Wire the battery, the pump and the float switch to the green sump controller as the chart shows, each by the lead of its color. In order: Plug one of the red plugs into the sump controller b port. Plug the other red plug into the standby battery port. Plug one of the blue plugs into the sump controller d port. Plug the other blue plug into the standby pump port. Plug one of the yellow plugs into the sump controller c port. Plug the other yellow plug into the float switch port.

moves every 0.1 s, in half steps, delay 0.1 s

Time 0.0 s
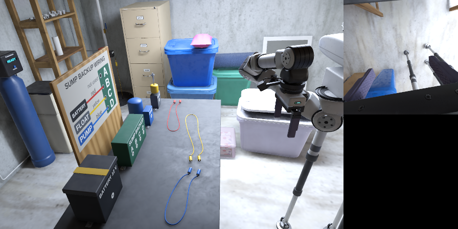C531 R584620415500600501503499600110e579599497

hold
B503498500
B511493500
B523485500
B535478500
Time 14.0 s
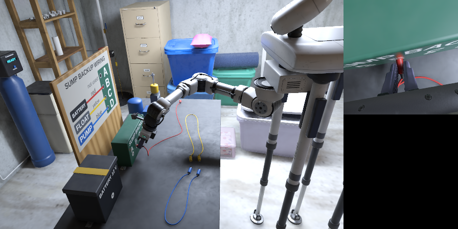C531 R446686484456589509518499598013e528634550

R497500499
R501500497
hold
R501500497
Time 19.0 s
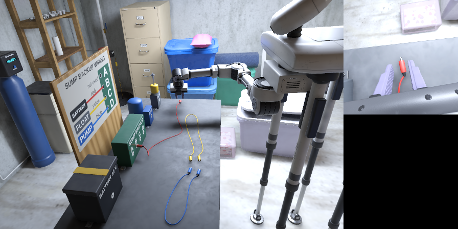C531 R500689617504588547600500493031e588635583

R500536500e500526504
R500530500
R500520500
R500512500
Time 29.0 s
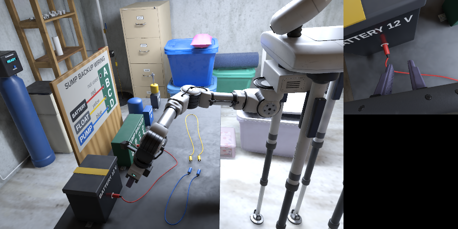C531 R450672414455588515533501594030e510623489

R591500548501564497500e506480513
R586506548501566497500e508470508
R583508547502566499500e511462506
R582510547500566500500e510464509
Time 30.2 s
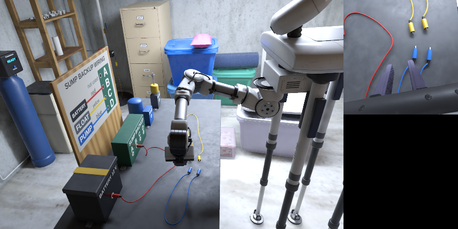C531 R497679443503588547600501492030e514611502

R537530521500536500500e500512526
R526528515500524500500
R514524507499512498500
R503516503499506498500
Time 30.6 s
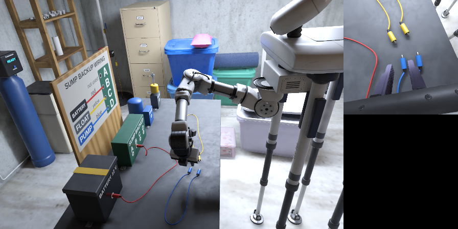C531 R505685447515588545594501467030e514613508

hold
hold
hold
R500500500
hold
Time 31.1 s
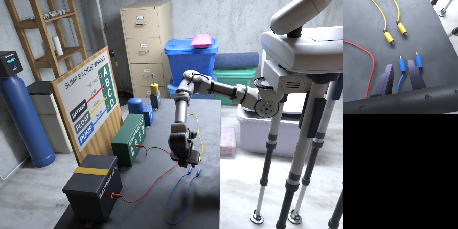C531 R506687448517588544593500464030e513614508

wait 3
R501508502
R501518502
R501530502
R502534499
R502534499
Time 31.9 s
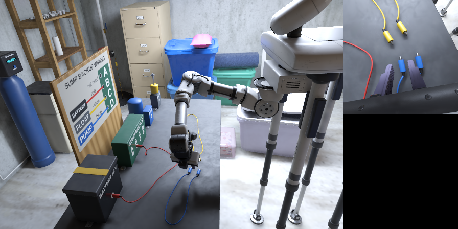C531 R506690448517588544593500464030e513616508

R500528500
R500520500
R500512500
R500506500
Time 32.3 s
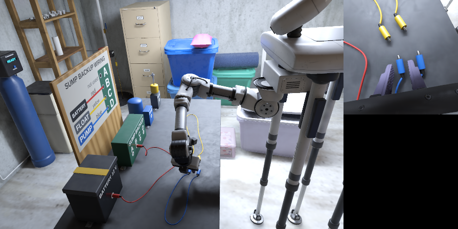C531 R506696448517588544593500464030e512619508

hold
hold
R500500500500500500470
hold
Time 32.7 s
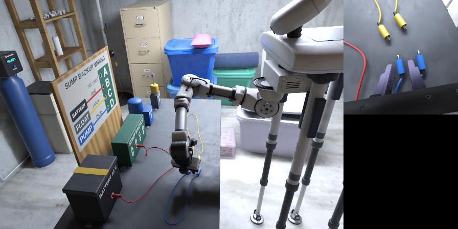C531 R506696448517588544593500464030e512619508

hold
hold
hold
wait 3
R500488500
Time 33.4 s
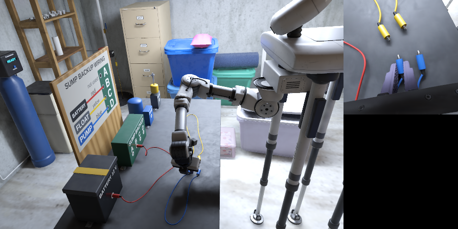C531 R506696448517588544593500464013e512619508

R498474505
R491450519500498500500
R481436537500494500500
R467436560500478500500
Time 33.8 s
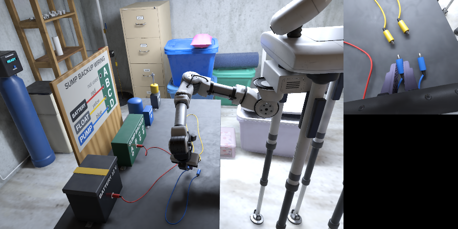C531 R505690450516588544594500465013e513617509

R458448579500460500500
R453464588502444499500
R453478583503438501500
R455488578503436501500
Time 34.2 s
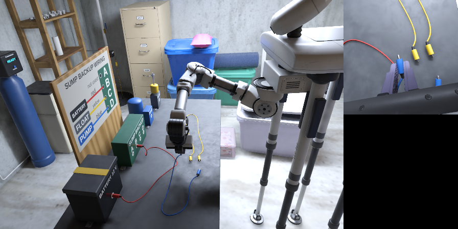C531 R496680466503588547600500493013e518609521

R456492576500436500500
R456496576500436500500
R457500573500436500500
R457502571500436500500e550528590
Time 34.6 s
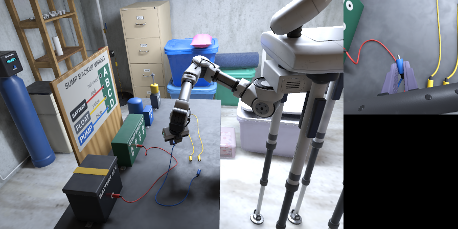C531 R487679481483588544593500537013e526607536

R456504569500436500500e553542593
R456506569500436500500e562536587
R453506568501436502500e568522575
R452508566500436500500
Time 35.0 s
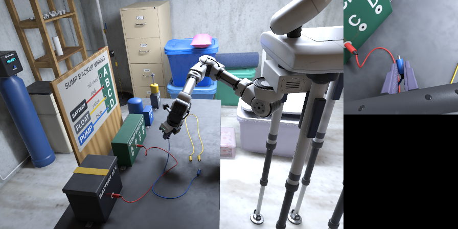C531 R478680494466589532568500573013e537612553

R449512563500438500500
R449516559500446500500
R452516551501454502500
R456516539503464501500
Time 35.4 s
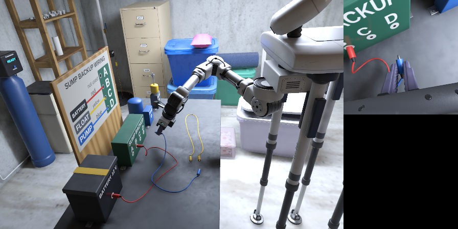C531 R468683506457589516535500594013e550617566

R458516529502474499500
R469514518500486500500
R478510510
R491504504500498500500
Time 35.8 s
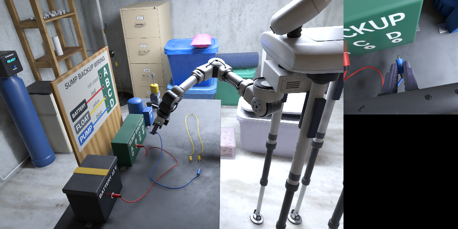C531 R461686511454589509519500598013e552621569

hold
R500500500
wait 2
R494500502
R489502505
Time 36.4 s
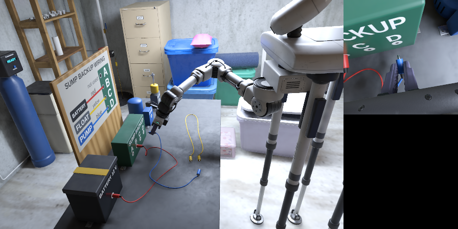C531 R460686512455589509519500598013e552622569

R483502505
R480500504
R480500504
R482500503
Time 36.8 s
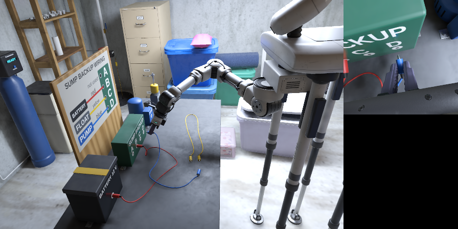C531 R457686513455589509519500598013e550622568

R484500503
R486500502
R486500504
R486500502
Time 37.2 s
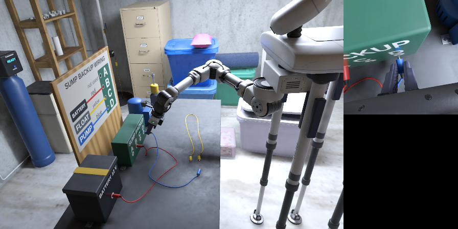C531 R454686513455589509519500598013e548623567

R484500503
R481500502
R477500503
R477502503
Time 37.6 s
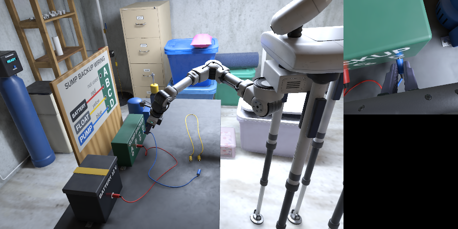C531 R452686514456589509519500598013e547623566

hold
hold
R491502500
R499502498
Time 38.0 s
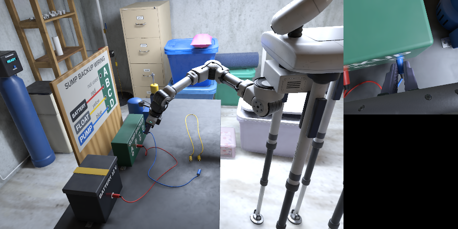C531 R452686514457590509519499598013e547623565

R501502497
R501500497
hold
hold
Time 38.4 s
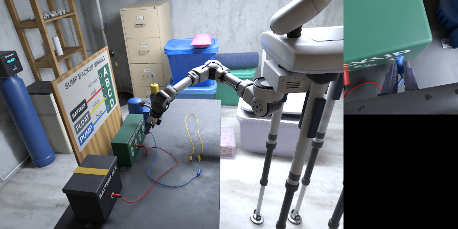C531 R452686514455589509519500598013e547623566

R501500497500498500511
hold
hold
R501500497498500501500
hold
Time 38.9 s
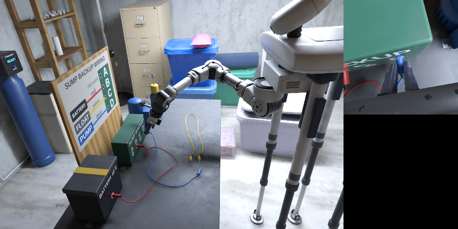C531 R452686514455589509518500598021e548623566

hold
R502494499500500500506
R506484498
R518468490
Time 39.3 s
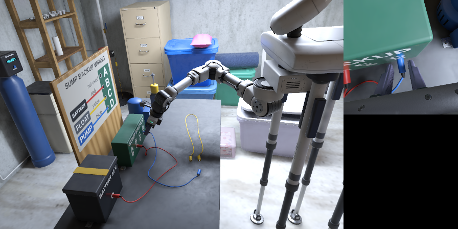C531 R452685513454589508518500598030e548623566

R534452479
R552444458500506500500e512464497
R568448436500518500500e497458484
R576462424500532500500
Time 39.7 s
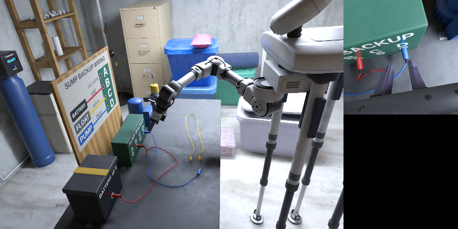C531 R460676508454588510521500598030e550618566

R576476419500542500500e458476459
R572488421500550500500e440498452
R568496420499554498500
R565502424499556498500
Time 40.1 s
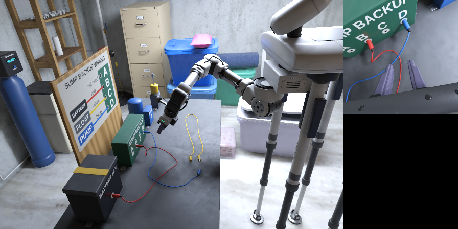C531 R475672492459588523549500587030e544613560

R563504425500556500500
R562508427500558500500
R560510428500558500500
R559512429499560498500e448486409
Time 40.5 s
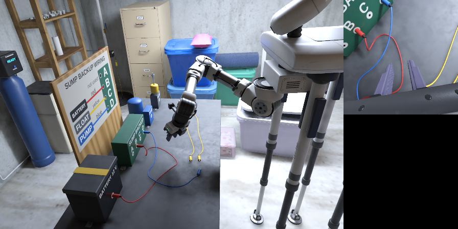C531 R488673478471588537579500562030e531609545

R559514429499560498500e454486409
R557516430500560500500
R555520430500560500500
R554522433500560500500
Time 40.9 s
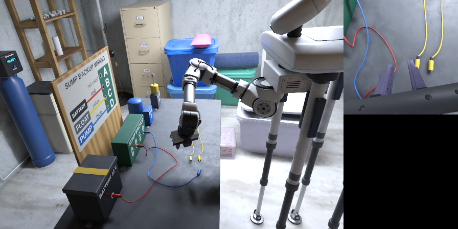C531 R499675464488588546597500525030e521607527

R554524433498560501500
R550526439498556501500
R544528446498550501500
R536528456500542500500
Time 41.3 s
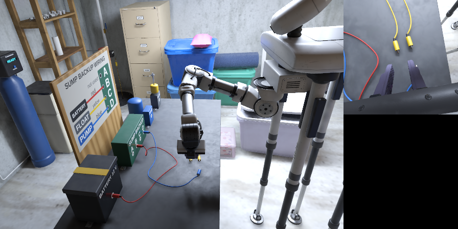C531 R510680451506588547599500486030e516610513

R528530464499532498500
R518528477499522498500
R510522487498512501500
R504514494
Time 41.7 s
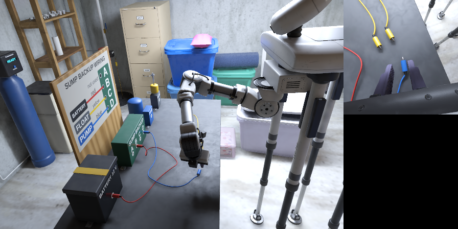C531 R515686445516588545594500466030e513614507

R502508499500502500500
hold
R500500500
hold
